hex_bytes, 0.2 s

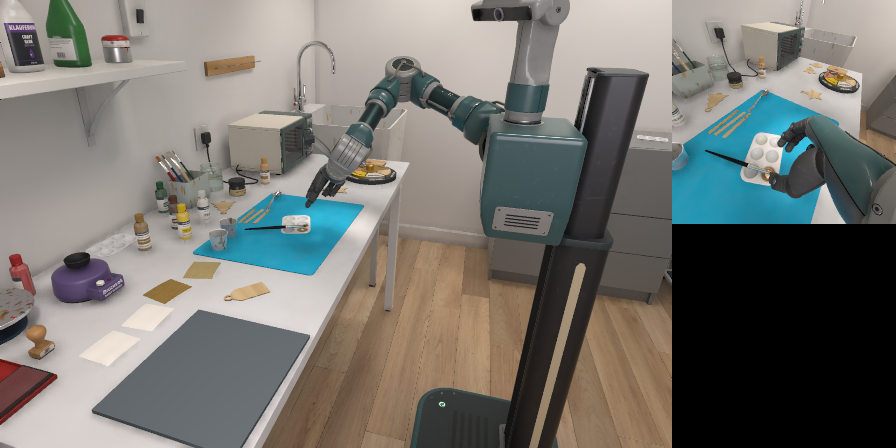R -67 446 1152, -50 86 4, 10 1 100, 40, tips 15 19 125, 24 74 125, 6 74 125, -10 40 66, -21 39 59. Base. Camera 554, 0 41 91, 100 -1 0

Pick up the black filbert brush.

8B981293380362F804B037FE83F8008017BB7FF8007C17FF8008008008008008007FE804800
